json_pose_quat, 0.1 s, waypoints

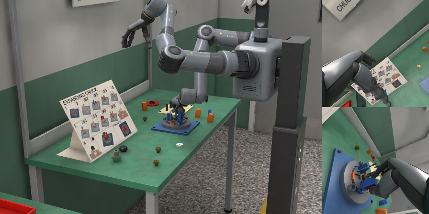R 452 -23 91, 2 -53 -85, 82 -47 32, 11, tips 16 25 123, 25 62 125, 6 44 64, -14 42 56. L 578 184 467, 0 0 -100, -100 0 0, 96, tips 17 13 122, 29 -106 123, 6 -107 125, -18 -107 121. Base. Camera -458 1934 813, 44 -84 -31, -89 -46 0
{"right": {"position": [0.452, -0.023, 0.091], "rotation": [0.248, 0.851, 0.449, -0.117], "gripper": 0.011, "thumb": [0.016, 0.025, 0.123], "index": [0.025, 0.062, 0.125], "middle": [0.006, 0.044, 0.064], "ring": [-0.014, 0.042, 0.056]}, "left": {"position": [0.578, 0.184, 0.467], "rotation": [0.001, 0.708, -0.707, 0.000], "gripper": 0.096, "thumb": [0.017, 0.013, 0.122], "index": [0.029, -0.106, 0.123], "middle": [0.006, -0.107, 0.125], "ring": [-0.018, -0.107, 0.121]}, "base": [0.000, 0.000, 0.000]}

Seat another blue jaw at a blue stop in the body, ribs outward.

{"right": {"position": [0.453, -0.024, 0.086], "gripper": 0.000, "thumb": [0.018, 0.035, 0.121], "index": [0.024, 0.053, 0.122], "ring": [-0.013, 0.042, 0.056]}, "left": {"position": [0.578, 0.184, 0.466]}}
